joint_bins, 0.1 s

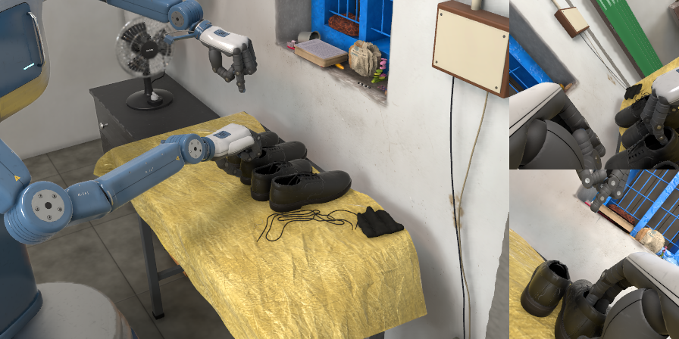R joints 40 1 -82 81 21 -22 20, 544 419 791, 16 47 -87, 29 82 50, 47, tips 21 32 177, 33 100 178, 9 101 178, -14 57 94, -30 55 85. L joints -66 54 49 128 65 -25 0, 475 569 957, 35 -5 -94, -93 14 -35, 0, tips 30 -63 114, 25 -68 177, 9 -62 105, -14 -57 94, -32 -55 85. Torso joints 444. Camera 1296 -1080 1758, -37 78 -51, 91 41 -4

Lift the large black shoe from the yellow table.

127 128 128 125 128 130 127 88 128 128 128 128 128 128 128 128 128 128 128 128 128 128 128 128 128 128 128 128 128 128 0 128 128 128 128 128 128 128 128 128 128 128 128 128 128 128 128
